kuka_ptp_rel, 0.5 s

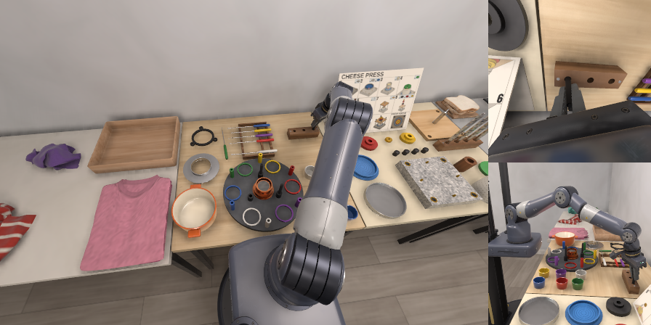R joints 29 77 29 13 65 -56, 697 -297 77, 24 10 -96, -39 92 0, 11. Torso joints 549. Base. Head -7 54. Camera 15 143 765, 58 -7 -81, -12 -99 0

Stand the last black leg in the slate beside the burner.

PTP_REL {A1 -1.09, A2 -14.37, A3 14.67, A4 1.32, A5 1.63, A6 -9.00}
GRIP(0.0)
